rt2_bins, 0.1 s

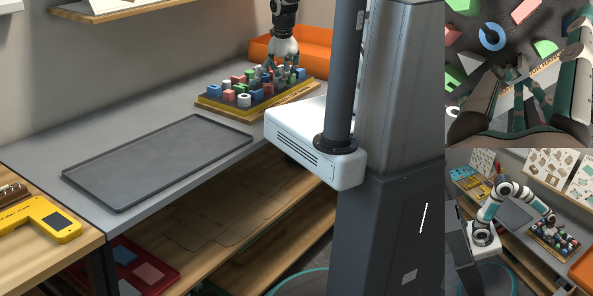R 548 -107 864, 12 -10 -99, -93 -36 -8, 9, tips 0 -13 147, 108 -35 134, 7 10 147, -8 10 147, -109 -35 133. Base. Camera -677 764 1410, 78 -41 -48, -47 -88 -2

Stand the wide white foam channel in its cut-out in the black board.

0 130 127 125 133 135 128 255 128 128 128 128 128 128 128 128 128 128 128 128 128 128 128 128 128 128
